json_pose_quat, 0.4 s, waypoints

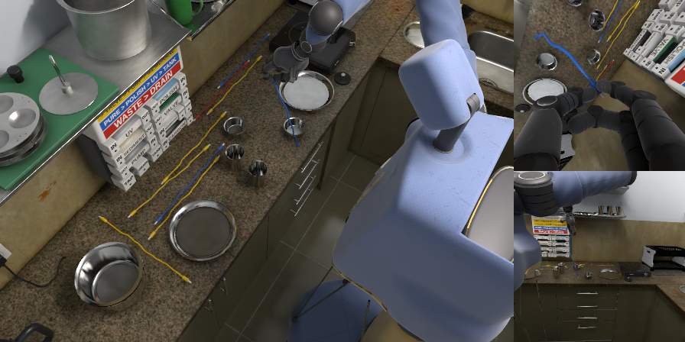R 645 -246 438, 53 -4 -85, 74 52 43, 0, tips 0 -16 171, 15 4 173, -15 -26 119. Base. Camera 54 680 1502, 32 -45 -83, -81 -58 0
{"arm": {"position": [0.645, -0.246, 0.438], "rotation": [0.247, 0.474, 0.837, 0.118], "gripper": 0.000, "thumb": [0.000, -0.016, 0.171], "index": [0.015, 0.004, 0.173], "middle": [-0.015, -0.026, 0.119]}, "base": [0.000, 0.000, 0.000]}

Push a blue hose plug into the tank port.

{"arm": {"position": [0.647, -0.248, 0.436], "rotation": [0.246, 0.475, 0.837, 0.118], "thumb": [0.000, -0.008, 0.168], "index": [0.015, -0.006, 0.169]}, "base": [-0.022, 0.004, 0.044]}
